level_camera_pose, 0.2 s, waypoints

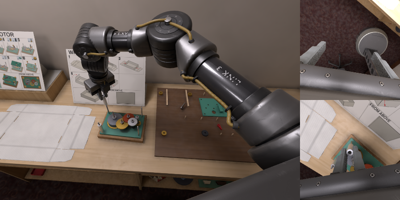R -214 479 453, -15 98 14, 69 0 72, 15. L -510 339 23, 0 100 0, 96 0 29, 110. Base. Head -17 48. Camera 651, 0 75 67, 100 0 0
R446620363485598514569500572015 L373585256500600500596500529110 B500500500 E500500

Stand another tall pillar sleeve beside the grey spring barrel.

R446620363485598515569500572000 E496501
